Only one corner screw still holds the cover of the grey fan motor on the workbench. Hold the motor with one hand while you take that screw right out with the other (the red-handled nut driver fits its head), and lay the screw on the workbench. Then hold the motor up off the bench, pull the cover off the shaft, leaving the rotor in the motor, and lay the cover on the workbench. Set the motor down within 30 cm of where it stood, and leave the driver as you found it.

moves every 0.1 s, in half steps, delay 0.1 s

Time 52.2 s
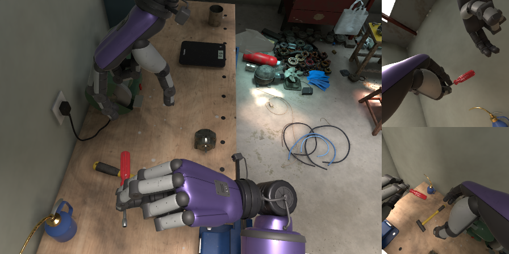C555 R475647376518597482402516489113t526515718i541653720m511654719r483570616l463569604e598555467 L471658311407534486534594504001t526433717i541407719m511405719r483424597l461427589e555694205

R548504603509498510500t500509500i500489500m500488500
R546504602506498509500t500509500i500489500m500488500
R547506599508498506500t500509500i500489500m500488500
R547506601508498508500t500509500i500488500m500488500
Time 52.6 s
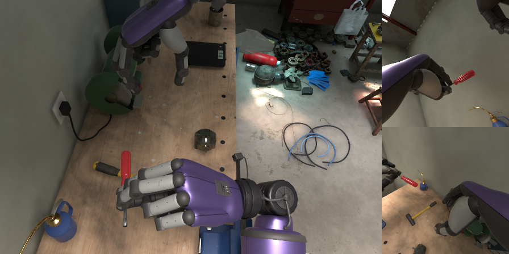C555 R484648398508599486401506489086t526527718i541638720m511638719r483570616l463569604e619567479 L471658312407534486534594504001t526433717i541407719m511405719r483424597l461427589e555694205

R550506603508498508500t500509500i500488500m500488500e555556529
R550504603508498508500t500509500i500487500m500488500e557564526
R547506601506498509500t500509500i500488500m500488500
R545506592506498507500t500510500i500494500m500495500
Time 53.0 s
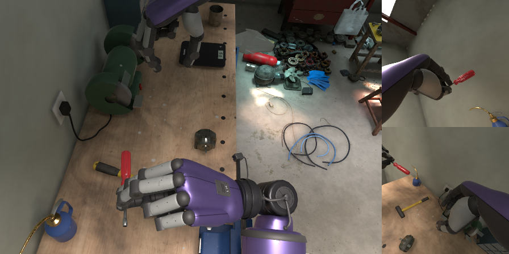C555 R493650419497599490401496488057t526538718i541621720m511622719r483570616l463569604e641587488 L471657312407534486534594504001t526433717i541407719m511405719r483424597l461427589e555694205

R530504560t500503500m501500500
Rt501502499i500497499m500498499r500500499l500500499
R501496502505500495500t500502500i500498500m500497500r500501500l500500501
Rt500503500i500498500m500499500r500500499l501500500
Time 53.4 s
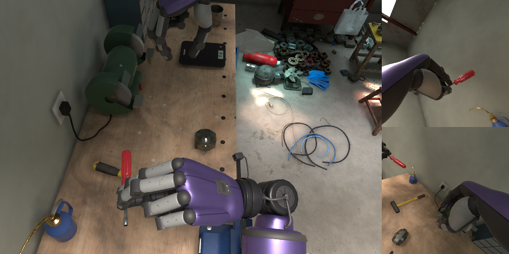C555 R496650427495599490401494488050t526543717i541617719m511619719r483570615l463569604e648595489 L472657312407534486534594504001t526433717i541407719m511405719r483424597l461427589e555694205

Rt500507499i500497499m500498499r500501496l501500497
Rt500501500i501500500m500499500r499500500l501500500
Rt500503500i500499500m500498500r500500499l500500499
Rt500498501i500502501m500502501r500500502l500500502
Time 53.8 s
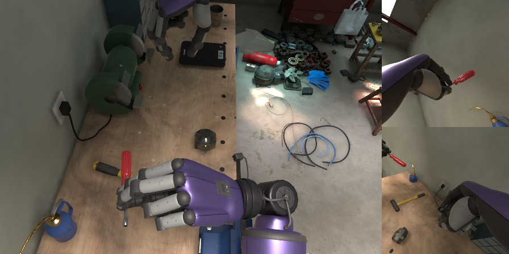C555 R496650427496600492401495487044t526547717i541616719m511617719r482570614l463569603e646593488 L472657312407534486534594504001t526433717i541407719m511405719r483424597l461427589e555694205

Rt500499500m500501500
R504496501
hold
hold
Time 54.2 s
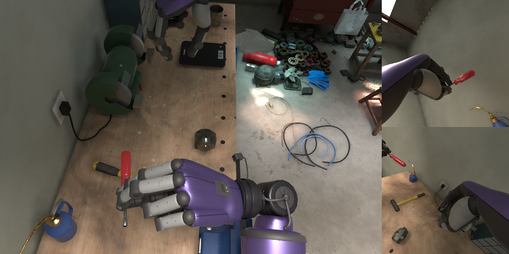C555 R496650427496600492401495487045t526546717i541617720m511618719r483570615l462569604e646593488 L471658312407534486534594504001t526433717i541407719m511405719r483424597l461427589e555694205

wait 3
R505498503
R505498503
R505498505500502500500
R508498506
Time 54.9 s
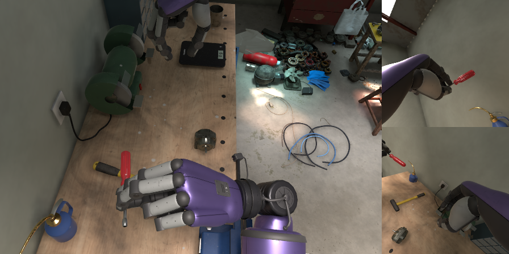C555 R496650428496600493401495488045t526546717i541617720m511618719r483570615l463569604e646593488 L471657312407534486534594504001t526433717i541407719m511405719r483424597l461427589e555694205

R508498508498502501500
R507498511498502501500 Lt504476492i497512496
R507498513500504500500
R507498513500504500500
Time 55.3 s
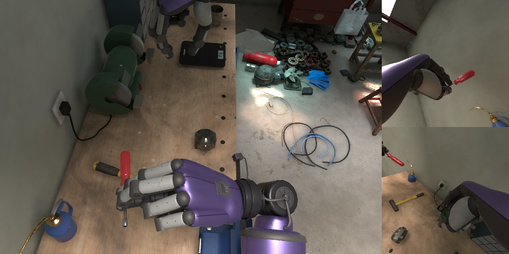C555 R497650430496600492401495490045t526546717i541617720m511618719r483570615l463569604e648595489 L471657312407534486534594504001t526433717i541407720m511405719r483424597l461427589e555694205

R507498511500504500500
R508500514500504500500
R510500516500504500500
R510500516498504501500
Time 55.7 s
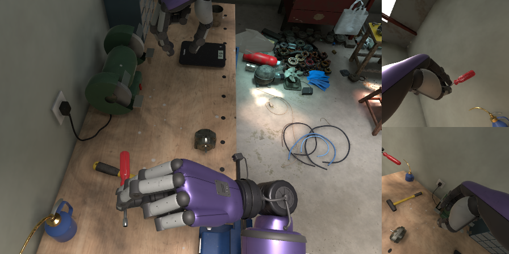C555 R498650433495600492400495493045t526546717i541617720m511618719r483570615l463569604e650598489 L471658312407534486534594504001t526433717i541407720m511405719r483424597l461427589e555694205

R510500516498504501500
R508500516500506500500
R508500516500506500500
R510502516498506501500
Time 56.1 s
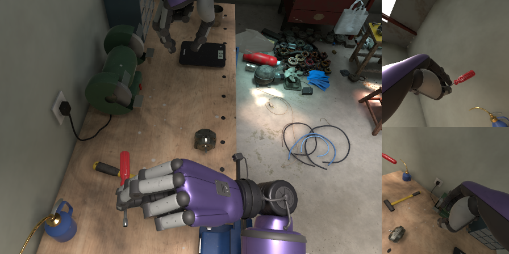C555 R499651437494599491400494498045t526546717i541617720m511618719r483570615l463569604e653601489 L471658312407534486534594504001t526433717i541407720m511405719r483424597l461427589e555694205

R510502514498506501500
R510504514498504501500
R508504514498504501500
R508504514498506501500
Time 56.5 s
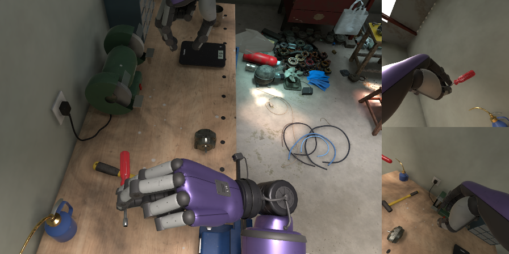C555 R500652440493599489400493502045t526546717i541617720m511618719r483570615l463569604e656605489 L471657312407534486534594504001t526433717i541407720m511405719r483424597l461427589e555694205

R509504512498506501500e480488501 Le497498497
R509506510496506501500e477494500
R509508510496506501500e479498499
R509510510494506500500e482496501
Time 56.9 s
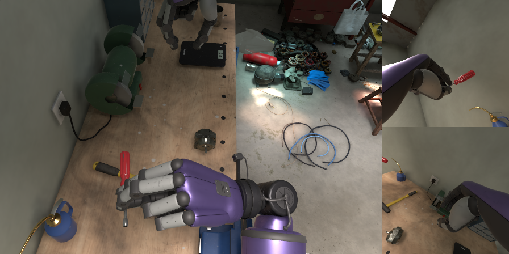C555 R501653442492599488400493505045t526546717i541617720m511618719r483570615l463569604e657609489 L471658312407534486534594504001t526433717i541407720m511405719r483424597l461427589e555694205

R506510509494506502500e482492501
R505512505496506501500e484482502
R506510498496504501500e485466504
R504508493496504501500e481462505
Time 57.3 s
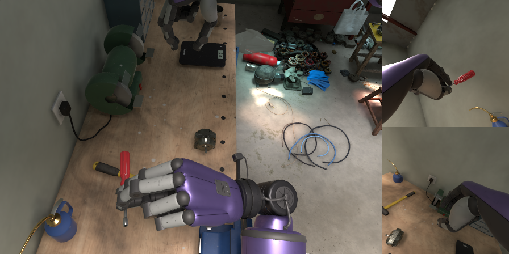C555 R501656444490598484401492511045t526546717i541617720m511618719r483570615l463569604e657622487 L471657312407534486534594504001t526433717i541407720m511405719r483424597l461427589e555694205

R503510489496502499500e477464506
R499508488496502501500e477462506
R498510486494502502500e481464507
R499510482494502502500e477472506
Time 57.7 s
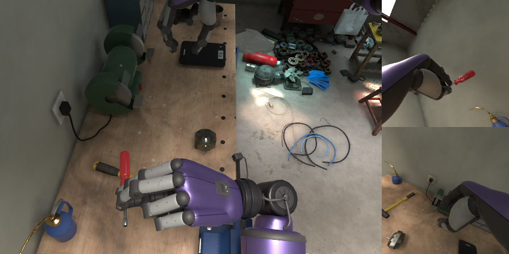C555 R500659442490598481401493514046t526546717i541617720m511618719r483570615l463569604e655628486 L471658312407534486534594504001t526433717i541407720m511405719r483424597l461427589e555694205

R495506481495502503500e472484503
R492508477495500503500e465492501
R493508473494500502500e463502500
R493506473495502503500e460512496
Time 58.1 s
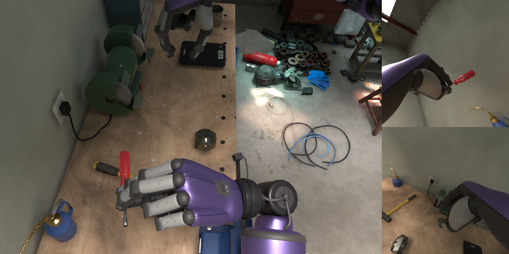C555 R497661437489597477401493515046t526546717i541617720m511618719r483570615l463569604e652633485 L471658312407534486534594504001t526433717i541407720m511405719r483424597l461427589e555694205

R491504473495502503500e459518494
R488504472495500503500e452522492
R486502469495500503500
R484502465495500503500
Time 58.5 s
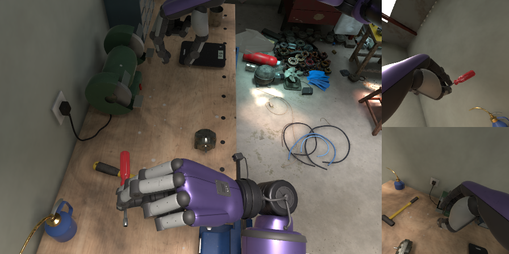C555 R494662432488596474402492516046t526546717i541617720m511618719r483570615l463569604e648636484 L472657312407534486534594504001t526433717i541407720m511405719r483424597l461427589e555694205

R483500461495498505500
R483498459495498505500
R482498457495498505500
R481498453495498505500e437540480
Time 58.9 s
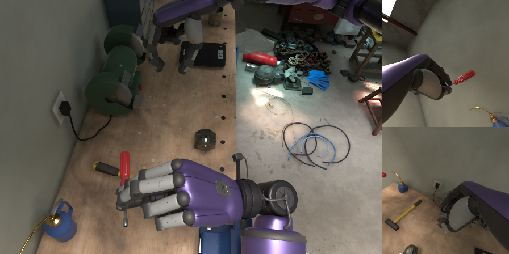C555 R489662424488595472401492515046t526546717i541617720m511618719r483570615l463569604e642637483 L472657312407534486534594504001t526433717i541407720m511405719r483424597l461427589e555694205

R481498451497496503500e434538478
R483496451e431540475
R482494449497496505500e431540473
R482496447499496504500e431538473
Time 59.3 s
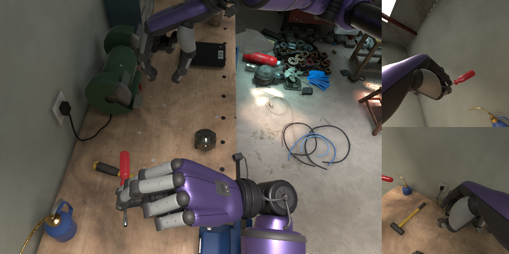C555 R484662412489595470401492512046t526546717i541617720m511618719r483570615l463569604e630642480 L471658312407534486534594504001t526433717i541407720m511405719r483424597l461427589e555694205

R482496447499496504500e428534471
R482492447501494504500e428528471
R484492446501494504500e430526471
R484490446501494504500e432524470
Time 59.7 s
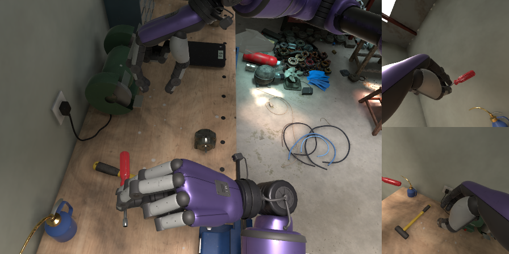C555 R479662401489595472401491509046t526546717i541617720m511618719r483570615l463569604e620644477 L471657312407534486534594504001t526433717i541407720m511405719r483424597l461427589e555694205

R486492446501494504500e430516469
R486488446503496503500e432514470
R486486448503496503500e432512470
R489486449503494503500e436512469
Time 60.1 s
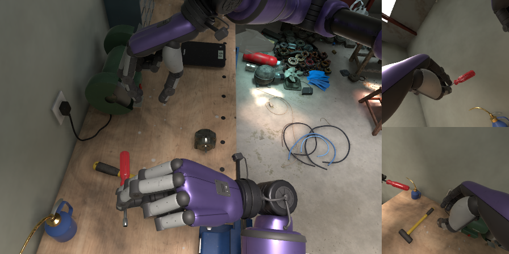C555 R475660390490596474401491505046t526546717i541617720m511618719r483570615l463569604e609645474 L471657312407534486534594504001t526433717i541407720m511405719r483424597l461427589e555694205

R489486451503494503500e438506471
R489484451503494503500e441502472
R492486453503494503500e443502472
R492484455503494505500e445500471
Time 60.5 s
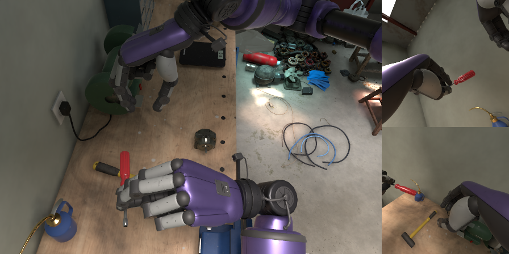C555 R472658379490597477401490500046t526546717i541617720m511618719r483570615l463569604e599643470 L471658312407534486534594504001t526433717i541407720m511405719r483424597l461427589e555694205

R493484456505496505500e447498473
R494484460505496505500e449498472
R493484458503496503500e452496473
R494484462505496503500e452494473
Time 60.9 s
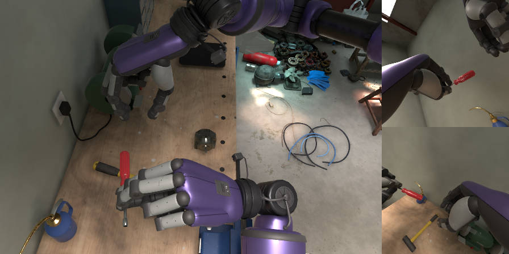C555 R470656372488597481401488497046t526546717i541617720m511618719r483570615l463569604e593641467 L471657312407534486534594504001t526433717i541407720m511405719r483424597l461427589e555694205

R495484466505496503500e454492473
R497484466505496503500e458494476
R498484468503496505500e463494477
R498484469503496505500e462494475
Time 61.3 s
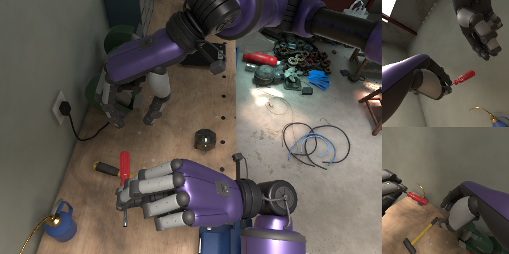C555 R468653364487598485401486494046t526546717i541617720m511618719r483570615l463569604e584637463 L471657312407534486534594504001t526433717i541407720m511405719r483424597l461427589e555694205

R499486473503496503500e465494476
R498488476505496503500e465492476
R498488478e470492481
R501488479502498501500e470494479
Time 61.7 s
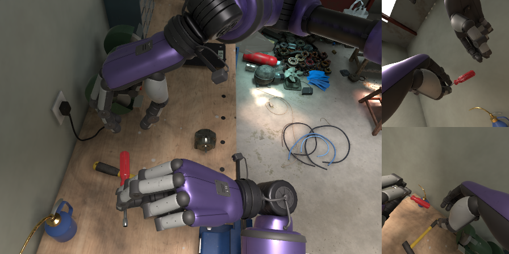C555 R467651360486598489402485491046t526546717i541617720m511618719r483570615l463569604e580634462 L471657312407534486534594504001t526433717i541407720m511405719r483424597l461427589e555694205

R501488481503498503500e472494479
R500488484503498503500e474496480
R500490485e479500483
R501492487502498501500e479500483
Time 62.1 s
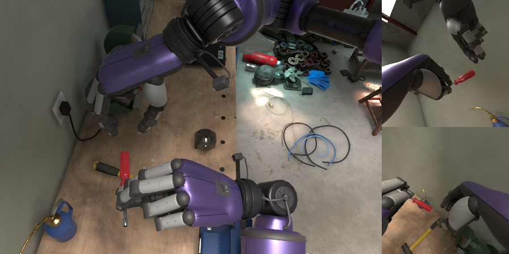C555 R466649356484598491402483490046t526546717i541617720m511618719r483570615l463569604e576631459 L471657312407534486534594504001t526433717i541407720m511405719r483424597l461427589e555694205

R501494489e482500486 Lm499510496
R502492491
R504494493501500502500
hold
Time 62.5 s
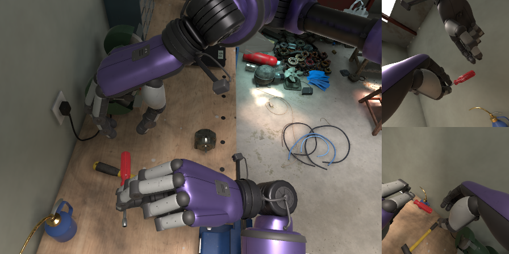C555 R466648354484598492402483489046t526546717i541617720m511618719r483570615l463569604e575630458 L471658312407534486534594504001t526433717i541407720m510405719r483424597l461427589e555694205

R503498497
hold
hold
hold
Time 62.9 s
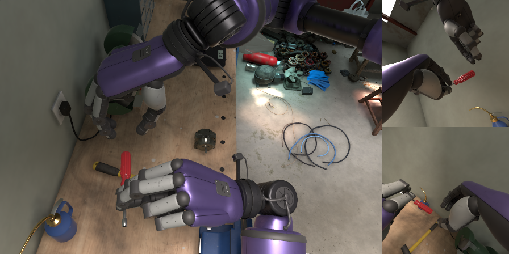C555 R466648354483598492402482489046t526546717i541617720m511618719r483570615l463569604e574630458 L471657312407534486534594504001t526433717i541407720m510405719r483424597l461427589e555694205

R505498495
R506504476
R506514453
R506520438
R506520438500500500500
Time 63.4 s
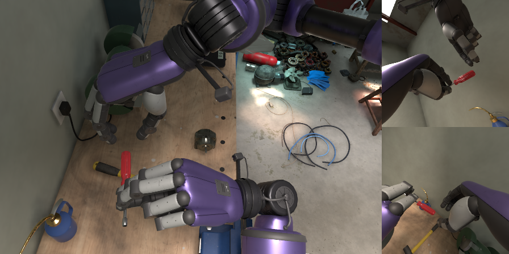C555 R466650347483598492402483489046t526546717i541617720m511618719r483570615l463569604e570633453 L471657312407534486534594504001t526433717i541407720m510405719r483424597l461427589e555694205

R508520450e467514461
R506522461 L504496501
R503522470
R500526477
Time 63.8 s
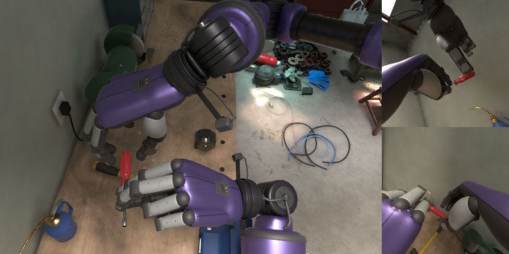C555 R467655337483598492402483489046t526546717i541617720m511618719r483570615l463569604e565635448 L472657312407534486534594504001t526433717i541407720m510405719r483424597l461427589e555694205

R501516487
hold
hold
Rt500503500i500494499m500497500
